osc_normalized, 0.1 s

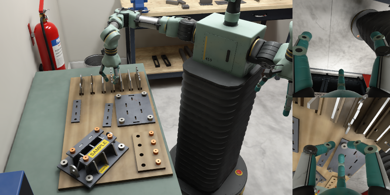R 411 -415 975, 4 -3 -100, -69 72 -4, 35, tips 0 -25 147, 22 13 146, -22 13 147. L 333 360 1187, 0 0 -100, 0 -100 0, 142, tips 0 82 147, 71 -41 147, -71 -41 147. Base. Camera 1208 510 1753, -61 -53 -60, -65 76 -1

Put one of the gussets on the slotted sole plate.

[-0.014, -0.148, -0.002, -0.006, -0.006, 0.023, 0.52, 0.000, 0.000, 0.000, 0.000, 0.000, 0.000, 0.000, 0.000, 0.000, 0.000, 0.000, 0.000, 0.000, 0.000, 0.000, -1.00, 0.000, 0.000, 0.000, 0.000, 0.000, 0.000, 0.000, 0.000, 0.000, 0.000, 0.000, 0.000]
